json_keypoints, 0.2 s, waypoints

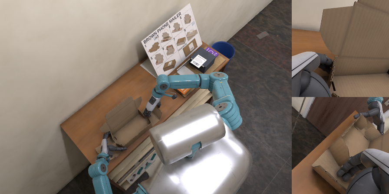R 406 -164 21, 0 -10 -99, 4 99 -10, 61, tips 16 9 124, 21 84 125, 4 85 125. L 412 101 34, -13 -81 -57, -99 6 14, 96, tips 12 15 120, 20 -115 117, 4 -114 119. Base. Camera -9 198 1223, 38 -29 -88, -69 -72 -6
{"right": {"points": [405.1, -152.3, 140.2, 403.9, -204.5, 24.9, 407.4, -124.4, 16.8], "thumb": [15.6, 8.6, 124.2], "index": [21.3, 83.7, 125.1], "middle": [4.1, 84.6, 125.1]}, "left": {"points": [426.9, 198.7, 102.2, 354.3, 104.8, 41.6, 469.0, 98.0, 25.8], "thumb": [12.3, 15.1, 119.8], "index": [20.3, -114.7, 116.8], "middle": [3.8, -114.4, 119.3]}, "base": [0.0, 0.0, 0.000]}

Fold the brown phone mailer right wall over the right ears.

{"right": {"points": [405.7, -153.8, 132.0, 403.3, -209.0, 17.6, 407.0, -126.1, 8.0], "thumb": [15.5, 8.4, 124.2], "index": [20.1, 89.6, 125.1], "middle": [4.4, 87.5, 125.9]}, "left": {"points": [425.5, 190.0, 101.3, 353.2, 95.7, 41.0, 467.9, 89.4, 24.9], "thumb": [17.3, 4.6, 123.5], "index": [20.2, -111.6, 118.9], "middle": [4.5, -105.1, 122.4]}, "base": [0.0, -0.2, 0.000]}
